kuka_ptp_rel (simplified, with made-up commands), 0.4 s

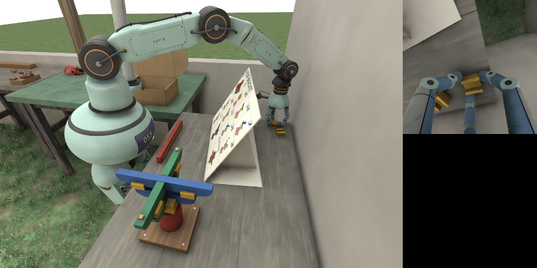R joints -25 68 54 -3 54 -16, 597 282 18, 0 -1 -100, 74 68 -1, 35, tips 0 -25 148, 22 13 148, -22 13 148. Torso joints 314. Base. Camera 475 -586 527, -21 79 -57, 97 24 -3

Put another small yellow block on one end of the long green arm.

PTP_REL {A1 -0.01, A2 -0.34, A3 0.33, A4 0.00, A5 0.00, A6 0.01}
GRIP(19.2)
SET_thumb({thumb_x 0.0, thumb_y 1.6, thumb_z -2.8})
SET_index({index_x -5.1, index_y -3.5, index_z -4.6})
SET_middle({middle_x 5.7, middle_y -2.6, middle_z -4.7})
